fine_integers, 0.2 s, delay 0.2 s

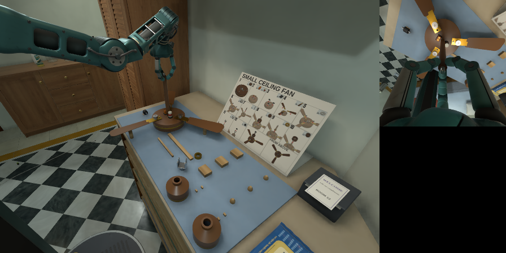R 611 243 274, 0 0 -100, 7 -100 0, 13, tips 0 -14 151, 12 7 152, -13 8 152. Base. Camera 277 -506 566, 43 69 -58, 84 -54 -2
61085,24285,27362,31385,1112,-38,1271,0,-1440,15147,1224,707,15161,-1337,772,15159,0,0,0

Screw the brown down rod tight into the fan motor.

61084,24287,27355,29681,-10228,-7,0,0,354,14127,-973,-591,13563,961,-527,13557,3,0,-3
